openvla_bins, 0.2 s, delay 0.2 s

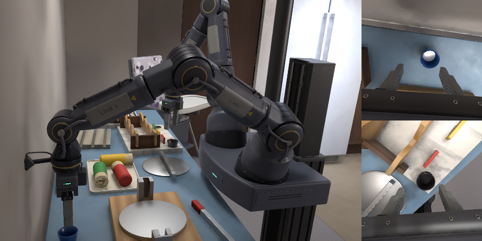R -43 19 1549, -8 95 29, 45 -22 87, 65. L -278 227 873, -6 96 29, -31 -29 91, 69. Base. Camera 590, 6 -96 -29

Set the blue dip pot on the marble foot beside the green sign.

97 123 117 128 128 128 151 126 136 132 128 128 128 160 128 128 128
